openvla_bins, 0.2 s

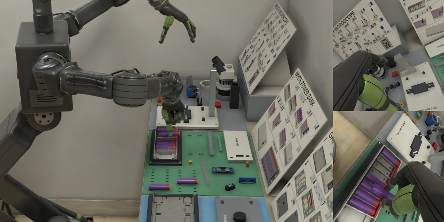R 14 74 1931, 9 98 20, 4 -20 98, 5, tips 15 32 124, 16 60 125, 7 45 62, -10 43 56, -22 42 51. L 39 -261 2029, -1 90 43, -98 7 -16, 96, tips 15 12 123, 21 -106 124, 4 -106 125, -13 -107 122, -28 -104 102. Base. Camera 1743, 1 -90 -43

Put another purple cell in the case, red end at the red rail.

121 121 151 123 130 126 0 128 128 128 128 128 128 128 128 128 128 128 128 128 128 128 128 128 128 128 128 128 255 128 128 128 128 128 128 128 128 128 128 128 128 128 128 128 128 128 128
